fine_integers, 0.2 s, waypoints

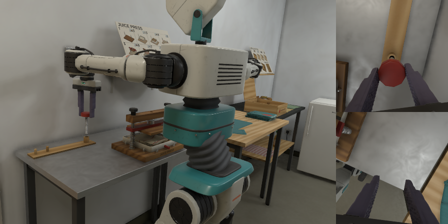R 323 -354 236, 0 1 -100, 35 -94 -1, 50. L 586 158 149, 0 0 -100, 93 36 0, 51. Base. Camera -505 806 450, 65 -73 -21, -74 -67 7
32261,-35414,23604,-30862,-5523,-18,5027,58584,15751,14948,-17768,-25864,-49,5092,0,0,0

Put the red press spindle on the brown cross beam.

32247,-35417,23605,-30861,-5523,-21,5027,57980,15016,16199,-16681,-26578,-46,4139,-1,4,0
